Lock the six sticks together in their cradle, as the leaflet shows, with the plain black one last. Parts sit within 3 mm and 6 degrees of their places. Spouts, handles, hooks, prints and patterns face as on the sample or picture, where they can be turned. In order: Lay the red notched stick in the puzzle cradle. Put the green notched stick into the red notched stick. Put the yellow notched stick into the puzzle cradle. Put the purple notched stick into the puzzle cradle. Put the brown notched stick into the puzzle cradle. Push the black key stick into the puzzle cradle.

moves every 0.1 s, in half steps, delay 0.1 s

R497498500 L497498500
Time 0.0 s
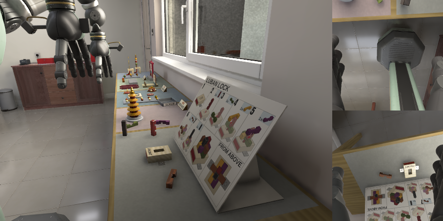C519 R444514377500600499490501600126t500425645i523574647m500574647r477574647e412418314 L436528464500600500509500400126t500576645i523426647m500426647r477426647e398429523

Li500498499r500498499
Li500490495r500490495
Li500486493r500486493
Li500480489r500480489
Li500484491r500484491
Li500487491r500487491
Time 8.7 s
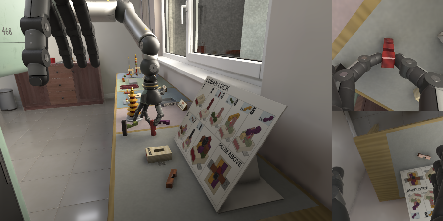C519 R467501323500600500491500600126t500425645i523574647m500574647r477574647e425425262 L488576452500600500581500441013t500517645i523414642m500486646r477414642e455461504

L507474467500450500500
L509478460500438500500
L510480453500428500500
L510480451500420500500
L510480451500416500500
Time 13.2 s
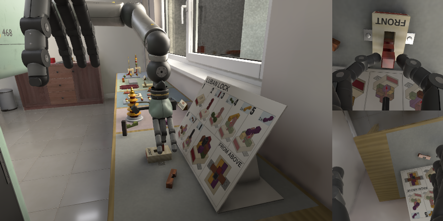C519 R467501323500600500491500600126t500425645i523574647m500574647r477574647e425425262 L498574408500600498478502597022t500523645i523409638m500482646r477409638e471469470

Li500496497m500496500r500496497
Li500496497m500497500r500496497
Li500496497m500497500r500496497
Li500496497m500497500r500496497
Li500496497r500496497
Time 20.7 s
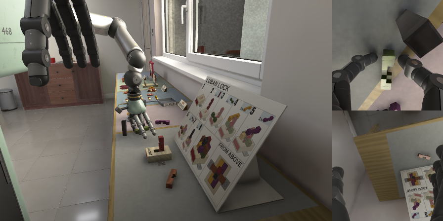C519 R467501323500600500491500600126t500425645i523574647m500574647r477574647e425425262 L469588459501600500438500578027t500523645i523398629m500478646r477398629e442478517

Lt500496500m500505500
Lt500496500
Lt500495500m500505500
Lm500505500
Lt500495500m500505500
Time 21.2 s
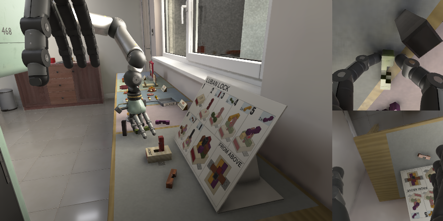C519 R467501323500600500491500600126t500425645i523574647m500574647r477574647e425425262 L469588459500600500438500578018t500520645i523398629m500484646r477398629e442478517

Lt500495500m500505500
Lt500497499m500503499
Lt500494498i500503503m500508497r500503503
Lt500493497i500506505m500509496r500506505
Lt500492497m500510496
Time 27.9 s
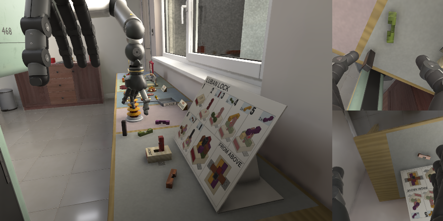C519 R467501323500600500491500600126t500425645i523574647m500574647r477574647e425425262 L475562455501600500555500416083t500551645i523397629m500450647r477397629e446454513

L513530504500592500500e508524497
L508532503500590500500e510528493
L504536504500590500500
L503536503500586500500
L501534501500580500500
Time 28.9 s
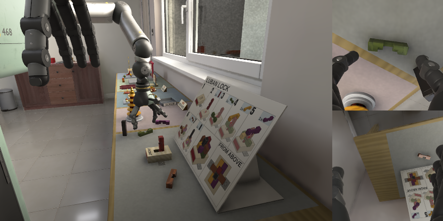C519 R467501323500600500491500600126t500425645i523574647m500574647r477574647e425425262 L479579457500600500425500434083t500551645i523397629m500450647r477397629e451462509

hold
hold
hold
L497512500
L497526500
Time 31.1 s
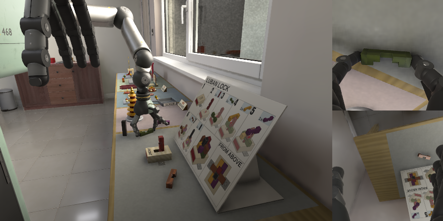C519 R467501323500600500491500600126t500425645i523574647m500574647r477574647e425425262 L479588457501600501422501437069t500543645i523397629m500456647r477397629e453468507

Li500506505r500506505
Lt500495499i500506505m500513499r500506505
Lt500494499i500506505r500506505
Li500506505r500506505
Lt500494500i500507505m500512499r500507505
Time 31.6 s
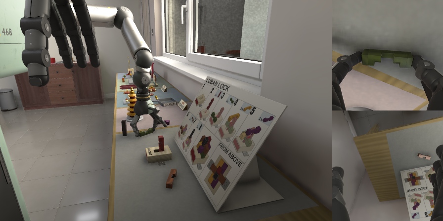C519 R467501323500600500491500600126t500425645i523574647m500574647r477574647e425425262 L479588457501600500422501437067t500543645i523405636m500458646r477405636e453468507

Lm500513499
hold
Li500503502r500503502
L497496494499496501500i500503502r500503502
L500482483499488501500e510488490
L507466465500476500500
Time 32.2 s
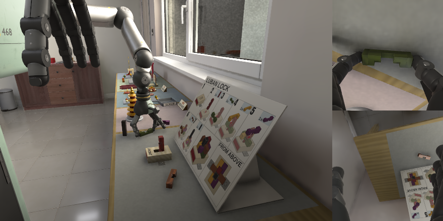C519 R467501323500600500491500600126t500425645i523574647m500574647r477574647e425425262 L479588456500600500423500436067t500543645i523413641m500459646r477413641e453468507

L512458446500464500500
L514458429500450500500
L520454412500434500500
L524454403500422500500
L523456398501416499500
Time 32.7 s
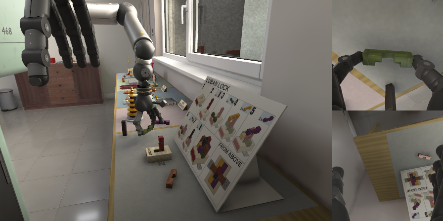C519 R467501323500600500492500600126t500425645i523574647m500574647r477574647e425425262 L482578440500600500454500411067t500544645i523414642m500459646r477414642e460465498

L523458395501418499500
L524460394500424500500
L522476405500436500500
L514504427500454500500
L510530453499472499500e513524451
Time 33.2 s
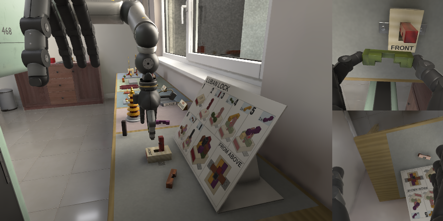C519 R467501322500600500491500600126t500425645i523574647m500574647r477574647e425425262 L489568412500600500524500403067t500544645i523414642m500459646r477414642e470466476

L504548482
L499552499
L497540503
L497524503
hold
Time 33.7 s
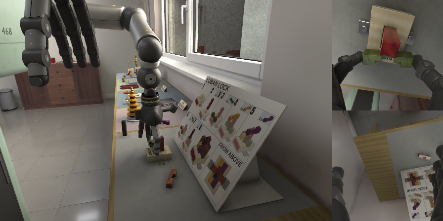C519 R467501323500600500491500600126t500425645i523574647m500574647r477574647e425425262 L490579405500600500535500406067t500544645i523414642m500459646r477414642e471474468

hold
L497498503
hold
hold
hold
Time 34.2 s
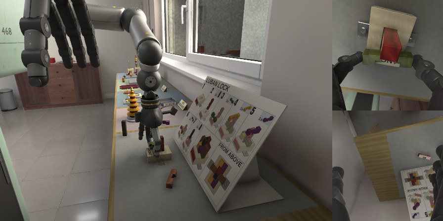C519 R467501323500600500491500600126t500425645i523574647m500574647r477574647e425425262 L490580405500600500535500406067t500544645i523414642m500459646r477414642e471474468

L497498503
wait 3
L504502504500498500500
L511504506
L510504504
L507504504
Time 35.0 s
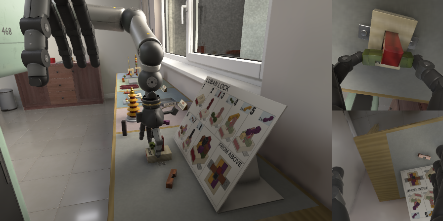C519 R467501322500600500491500600126t500425645i523574647m500574647r477574647e425425262 L491581406500600500536500407067t500544645i523414642m500459646r477414642e471475468

L506502506
L504500504
L503498506
L500500506500502500500
L500500506500510500500
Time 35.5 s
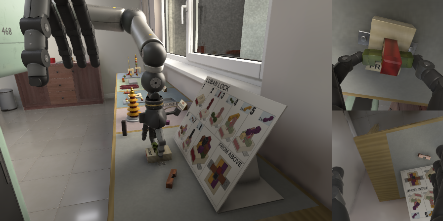C519 R467501322500600500491500600126t500425645i523574647m500574647r477574647e425425262 L493581407500600500536500407067t500544645i523414642m500459646r477414642e471475468

L501500504501518499500
L500500503501514499500
L499500501500506500500
hold
hold
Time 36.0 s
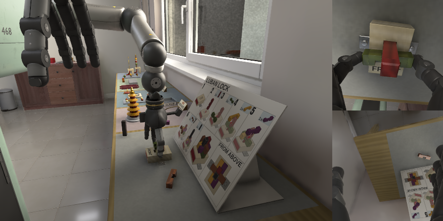C519 R467501322500600500491500600126t500425645i523574647m500574647r477574647e425425262 L494581407500600500527500404067t500544645i523414642m500459646r477414642e471474468

L500500503500504500500
L504500504501508499500
L506500503501506499500
L506500503
hold
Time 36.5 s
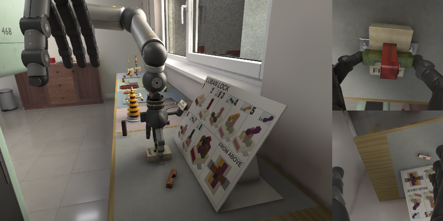C519 R467501322500600500491500600126t500425645i523574647m500574647r477574647e425425262 L495581407501600501523500403067t500544645i523414642m500459646r477414642e471474468

hold
hold
Lt500507500i500498499m500495500r500498499
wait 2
Lt500507499i500498499m500495500r500498499
Lt500505500m500495500
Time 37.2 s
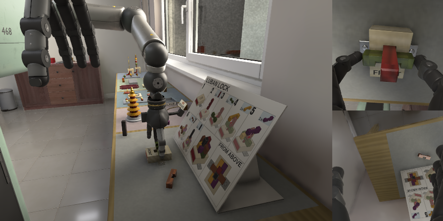C519 R467501323500600500491500600126t500425645i523574647m500574647r477574647e425425262 L495582408501600501523500403076t500549645i523412641m500455647r477412641e471474468

hold
Lt500501500i500498499m500496500r500498499
hold
hold
Li500498499r500498499
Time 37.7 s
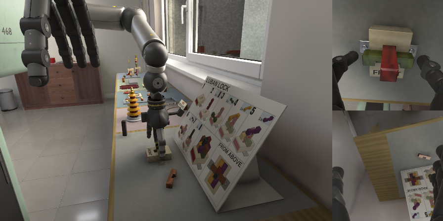C519 R467501322500600500491500600126t500425645i523574647m500574647r477574647e425425262 L495582408501600501523500403085t500553645i523411640m500449647r477411640e471474468

hold
Li500498499r500498499
L499494501
L499478501
L499456501i500498499r500498499
L499434504500488500500
Re504500501 L499420510500472497500i500498499r500498499e497452517
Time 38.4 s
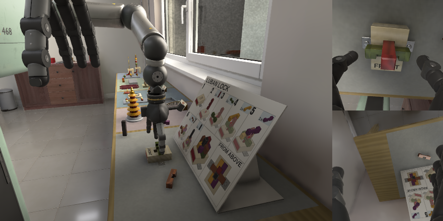C519 R467501322500600500491500600126t500425645i523574647m500574647r477574647e425425262 L495575407501600501524500403085t500552645i523408638m500449647r477408638e471471469

L503404523500456497500e493426521
L506400540500442497500e486410528
L510410564499432496500e474422551
L514426588500424494500i500498499r500498499e466434562
L519448605499418496500e462458572
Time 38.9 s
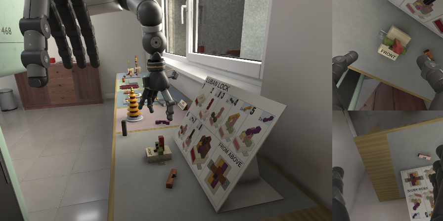C519 R467501322500600500491500600126t500425645i523574647m500574647r477574647e425425262 L497551419504600502569498427085t500552645i523407637m500449647r477407637e468452478

L519470610497416494500i500498499r500498499e460486576
L521486615496412493500
L524496612497412492500
L526500609496410493500e464508555
L532500603496412493500i500498499r500498499e469494539
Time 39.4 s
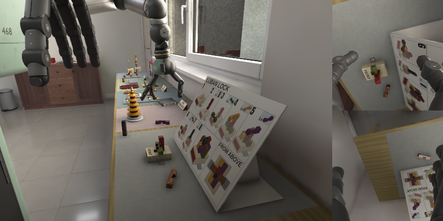C519 R467501323500600500491500600126t500425645i523574647m500574647r477574647e425425262 L504545449508600503600492501085t500552645i523405635m500449647r477405635e456448499

L542498599494414491500e474500531
L553498596494412489500i500498499r500498499
L563500586493412490500i500498499r500498499
L576502579493412490500i500498499r500498499
L586512567493414490500i500498499r500498499
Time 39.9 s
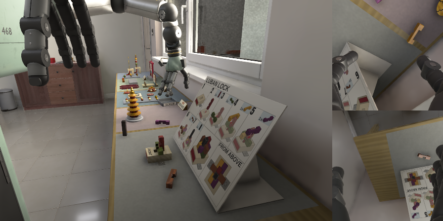C519 R467501323500600500491500600126t500425645i523574647m500574647r477574647e425425262 L519545475512599505564488576085t500552645i523402634m500449647r477403634e450450508

L590528557492414489500i500498499r500498499
L576558543492420489500
L558586530492424489500i500498499r500498499
L535600519492432489500
L518598510492442489500i500499499r500499499e517566475
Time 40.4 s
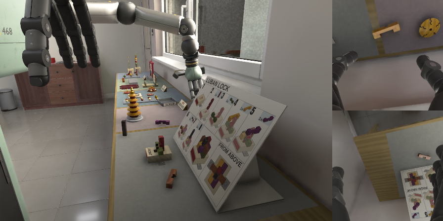C519 R467501323500600500491500600126t500425645i523574647m500574647r477574647e425425262 L540560488516599507492494600085t500552645i523400632m500449647r477400632e459463499

L507586504494456491500i500499499r500499499
L501570499496468493500
L499548496497480494500i500498499r500498499
L497532497499488496500
L497514500i500498499r500498499
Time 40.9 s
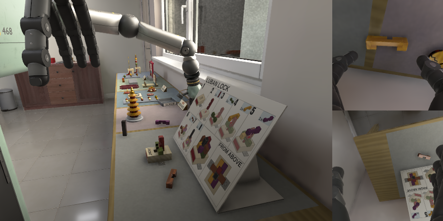C519 R467501323500600500491500600126t500425645i523574647m500574647r477574647e425425262 L542580489519598508460500591085t500552645i523401632m500449647r477401632e461477494

L497504500
Li500499499r500499499
Li500499499r500499499
hold
Li500498499r500498499
L497496500
